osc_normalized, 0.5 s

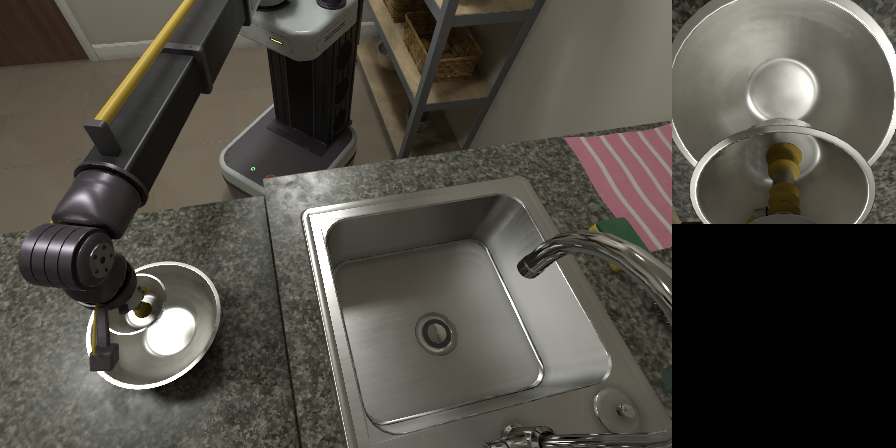R 900 441 117, 0 0 -100, 86 -51 0, 0. Camera 897 760 678, -45 -24 -86, -54 84 5

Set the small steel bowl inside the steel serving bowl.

[0.006, 0.013, -0.388, 0.000, 0.000, 0.000, 1.00]
